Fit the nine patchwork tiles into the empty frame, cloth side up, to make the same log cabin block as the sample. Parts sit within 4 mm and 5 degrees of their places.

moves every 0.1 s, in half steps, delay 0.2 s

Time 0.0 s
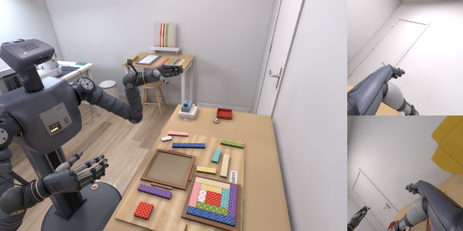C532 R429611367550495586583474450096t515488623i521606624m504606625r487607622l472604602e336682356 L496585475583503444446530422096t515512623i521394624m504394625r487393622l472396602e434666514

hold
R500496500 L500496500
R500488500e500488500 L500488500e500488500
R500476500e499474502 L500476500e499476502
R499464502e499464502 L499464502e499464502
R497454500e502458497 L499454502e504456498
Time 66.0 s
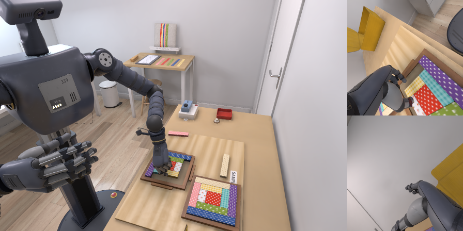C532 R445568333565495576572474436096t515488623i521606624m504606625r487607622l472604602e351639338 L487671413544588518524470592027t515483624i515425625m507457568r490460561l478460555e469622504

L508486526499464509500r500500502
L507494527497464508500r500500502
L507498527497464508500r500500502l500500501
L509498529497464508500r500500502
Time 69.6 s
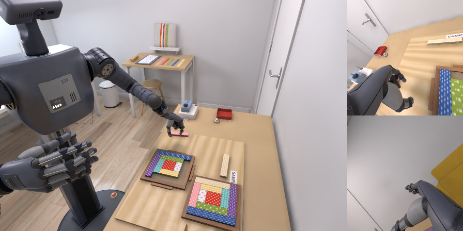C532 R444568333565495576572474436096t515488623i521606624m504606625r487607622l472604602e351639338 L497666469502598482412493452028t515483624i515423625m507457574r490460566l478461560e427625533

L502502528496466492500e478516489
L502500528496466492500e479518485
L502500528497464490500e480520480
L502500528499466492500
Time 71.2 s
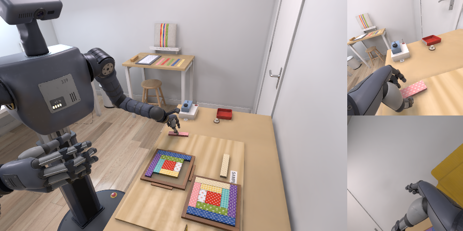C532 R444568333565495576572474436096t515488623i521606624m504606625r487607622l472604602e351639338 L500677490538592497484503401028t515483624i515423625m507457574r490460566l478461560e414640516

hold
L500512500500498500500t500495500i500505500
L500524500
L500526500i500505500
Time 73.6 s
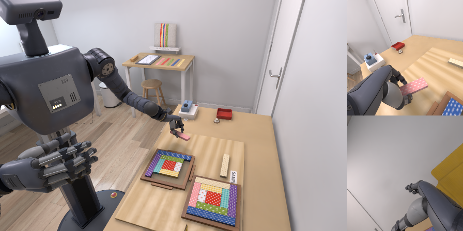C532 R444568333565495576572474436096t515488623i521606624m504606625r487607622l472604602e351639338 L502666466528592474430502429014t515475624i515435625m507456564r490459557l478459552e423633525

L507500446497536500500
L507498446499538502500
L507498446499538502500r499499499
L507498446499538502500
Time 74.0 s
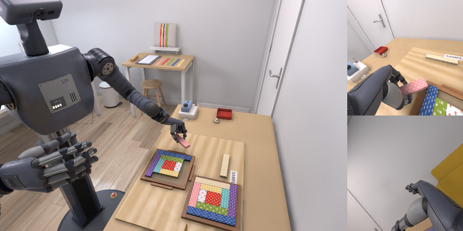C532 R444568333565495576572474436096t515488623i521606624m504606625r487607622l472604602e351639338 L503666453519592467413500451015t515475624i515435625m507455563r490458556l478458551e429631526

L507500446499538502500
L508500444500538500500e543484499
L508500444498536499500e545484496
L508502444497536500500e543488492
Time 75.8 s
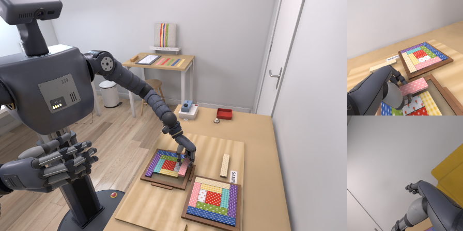C532 R445568333565495576572474436096t515488623i521606624m504606625r487607622l472604602e351639338 L507674419486592463405498530015t515475624i515435625m507455563r490457556l478458551e454626517

L500518500
L500510500502500504500
L499506504505500511500
L500504507505500516500
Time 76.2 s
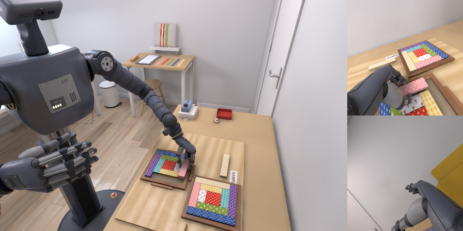C532 R445568333565495576572474436096t515488623i521606624m504606625r487607622l472604602e351639338 L507678419485592464404496529015t515475624i515435625m507455563r490457556l478458551e454627516

L502504504504500518500
L504504501504500515500
L502502501503500510500
hold
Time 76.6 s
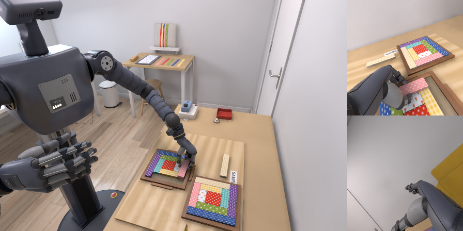C532 R444568333565495576572474436096t515488623i521606624m504606625r487607622l472604602e351639338 L507678420475591467406485529015t515475624i515435625m507455563r490457556l478458551e458625515

hold
Lt501494499i501506499
L500502503t500498500i500502500
Lt500501500i500499500
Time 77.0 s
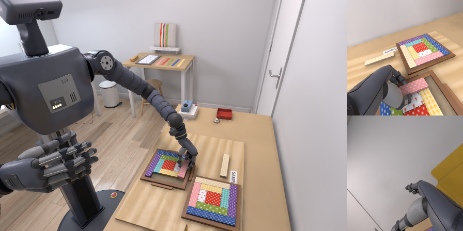C532 R444568333565495576572474436096t515488623i521606624m504606625r487607622l472604602e351639338 L507679420472590468406482529015t515475624i515434625m507455563r490457556l478458551e458625514

L500498500t500502500i500498500
L500488500t499503500i500497500
L500478500t500504500i500496500
L506474499504500498500t500505500i500493500m500501505r500500503l501502503
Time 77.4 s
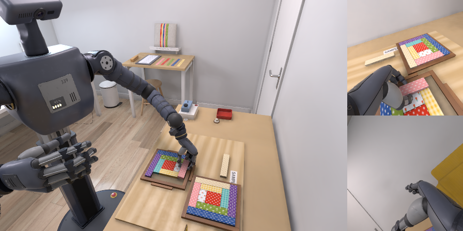C532 R445568333565495576572474436096t515488623i521606624m504606625r487607622l472604602e351639338 L507678420472591468406482529018t515477624i515432625m507455563r490457556l478458551e459625514

L511478498508502496500t500504500i500493500m500502507r500501504l500501503
L526482499514504491500m500502507r500502507l500501504
L543486502522506486500m500500506r500501504l500501502
L559490503529506484500t500501500r500500504l501502504
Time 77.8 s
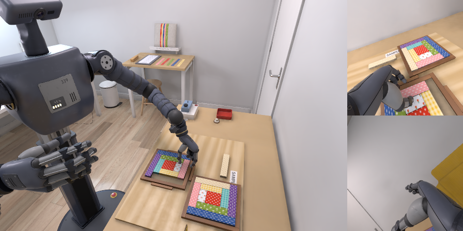C532 R444568333565495576572474436096t515488623i521606624m504606625r487607622l472604602e351639338 L510673420475593474406483529026t515482624i515425625m507457570r490459560l478459554e462623513

L571494504530506482500m499499503r500500502
L575496502531504481500r500500502l501501503
L575500505531504481500r500500502
L575502505531504481500l500500501
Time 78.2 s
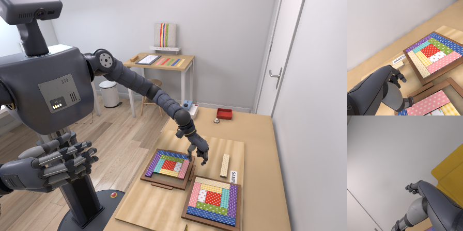C532 R445568333565495576572474436096t515488623i521606624m504606625r487607622l472604602e351639338 L525672422487599496405489530027t515482624i515424625m506457574r490459564l478461558e469622503

L575506505531504481500r500501501
L575512505531504481500
L574516504530502479500
L565516502528502481500
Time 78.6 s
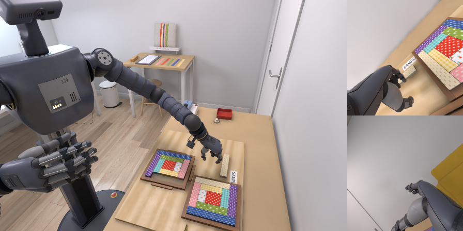C532 R444568333565495576572474436096t515488623i521606624m504606625r487607622l472604602e351639338 L542673424501598519405495531027t515482624i515424625m506457574r490460566l478461559e475621491

L552516503524502483500
L536514501518502486500
L522510501511500491500
hold
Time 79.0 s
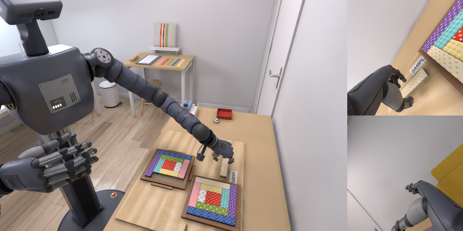C532 R445568333565495576572474436096t515488623i521606624m504606625r487607622l472604602e351639338 L554677425513592537405501532027t515482624i515424625m506457574r490460566l478461559e478620481

L502500501
hold
hold
hold
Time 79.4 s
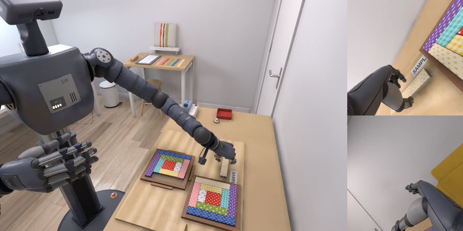C532 R444568333565495576572474436096t515488623i521606624m504606625r487607622l472604602e351639338 L555677425515591539405502532027t515482624i515424625m506457574r490460566l478461559e478620479

L500512497498500499500t500495500i500505500
L500524497497500498500
L498524499i500505500
L500518500t500497500i500505500
Lt500497500i500505500
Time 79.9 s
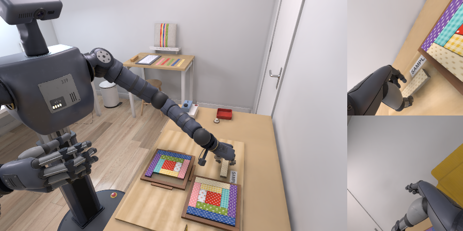C532 R444568333565495576572474436096t515488623i521606624m504606625r487607622l472604602e351639338 L555680425515591537405503532022t515479624i515428625m506457574r490460566l478461559e477621479

L499504502t500497500i500505500
Lt500497500i500505500
Lt500497500i500505500
L500494500t500499500i500502499
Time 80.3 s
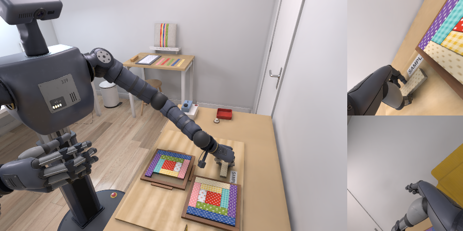C532 R445568333565495576572474436096t515488623i521606624m504606625r487607622l472604602e351639338 L555682425516591537405503532016t515476624i516432626m506457574r490460566l478461559e477622478

L500484500t500495499i500506498m500500499r500499499l501499499e506490509
L496466499500504500500t501492498i501508497m501500497r500500497l501499497
L490454497500510500500i501507498
L479452495500518500500t501491498i501508498m500500497r500500497
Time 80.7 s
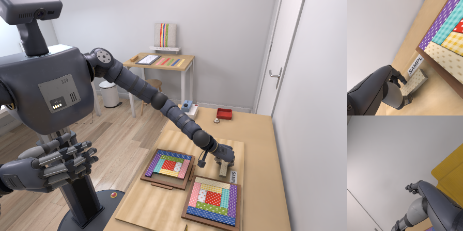C532 R445568333565495576572474436096t515488623i521606624m504606625r487607622l472604602e351639338 L555680425516591537405503532015t515475624i515434625m506456574r490460565l479461559e478620480

L466460493500526500500t500491498m500500497r500500497l501500498
L452468488500532500500m500500497l501499498
L442474485502536501500m500500497r500500497l500499498
L437482484500536503500
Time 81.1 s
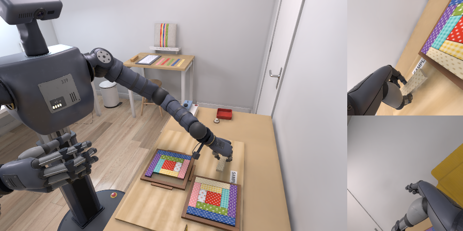C532 R445568333565495576572474436096t515488623i521606624m504606625r487607622l472604602e351639338 L550671423522591534412504547014t515475624i515434625m506456569r490460562l479460555e478618490

L438488483500536503500m500500497r500499497l500500498
L438496483502536501500
L440498484502536501500m500500497r500499498l500499498
L439500486500538503500e497484535
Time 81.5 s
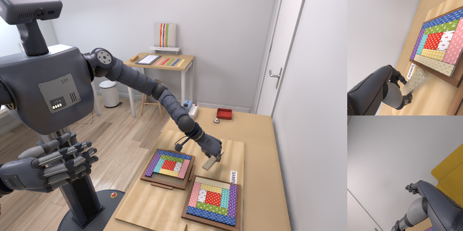C532 R444568333565495576572474436096t515488623i521606624m504606625r487607622l472604602e351639338 L536667420530591528428502569014t515475624i515434625m507456566r490459559l479459553e476617499

L439500486500538503500e499482532
L439502486502536501500m500499499r500499499e497484528
L440500484500536500500
L440500484500536500500
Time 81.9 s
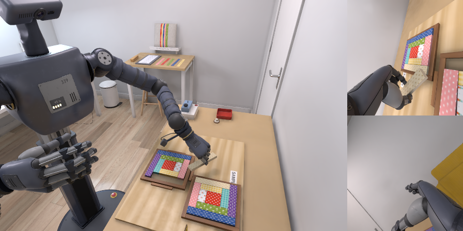C532 R445568333565495576572474436096t515488623i521606624m504606625r487607622l472604602e351639338 L523667416536591520450501587014t515475624i515434625m507456564r490459557l478458552e475613506

L439500486502536501500r499499499l500500499
L440500484502536501500
L440500484502536501500
L440504484502536501500
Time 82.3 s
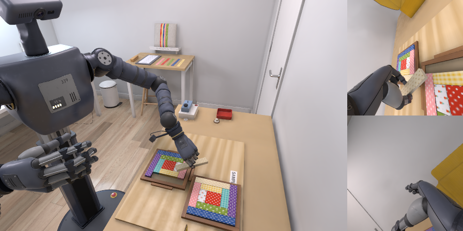C532 R444568333565495576572474436096t515488623i521606624m504606625r487607622l472604602e351639338 L510667412540591510475500597015t515475624i515434625m507455563r490458556l478458551e475611510

L442508485502536501500
L442516485500536500500
L442522485500536500500
L448524487502534501500
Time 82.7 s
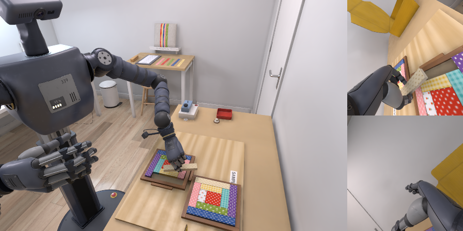C532 R444568333565495576572474436096t515488623i521606624m504606625r487607622l472604602e351639338 L497668408541591500502499600015t515475624i515434625m507455563r489457556l478458551e475609511

L457522488502530501500
L470520493500522500500
L482514497499514502500
L493508500
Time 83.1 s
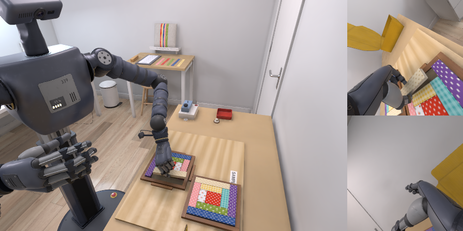C532 R445568333565495576572474436096t515488623i521606624m504606625r487607622l472604602e351639338 L486673405540591491526498597015t515475624i515434625m507455563r489457556l478458551e475610510

hold
L498500499
hold
hold
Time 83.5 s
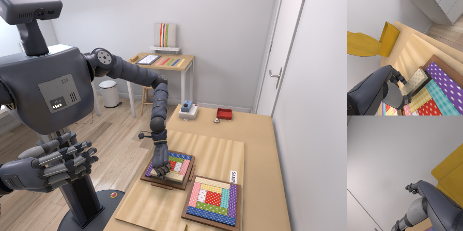C532 R445568333565495576572474436096t515488623i521606624m504606625r487607622l472604602e351639338 L485675405539591489530499595015t515475624i515434625m507455563r489457556l478458551e476610510

hold
L501508498502500501500
L502514497503500502500
L501514498504500501500
L500510500506500499500
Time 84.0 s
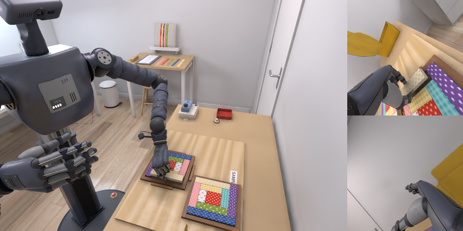C532 R444568333565495576572474436096t515488623i521606624m504606625r487607622l472604602e351639338 L485676405539592490530498595015t515475624i515434625m507455563r489457556l478458551e476610509

L496506502510500497500
L496504505516500495500
L497502500519500494500
L498502496516500495500
